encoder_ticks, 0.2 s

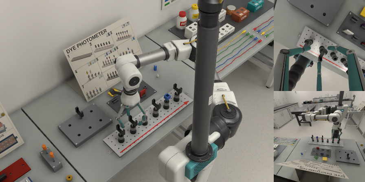R joints 99 37 -86 114 -85 93 -15, 428 -54 111, -1 3 -100, 2 -100 -3, 70, tips 0 -41 199, 36 21 200, -36 21 199. Torso joints 268. Base. Camera -328 556 1406, 51 -43 -75, -65 -76 0
3176,2474,1067,3341,1080,3104,1878,70,0,-41,199,36,21,200,-36,21,199,268,0,0,2048

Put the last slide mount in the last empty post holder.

3197,2469,1082,3331,1106,3124,1876,70,0,-42,199,37,21,200,-37,21,199,268,0,0,2048
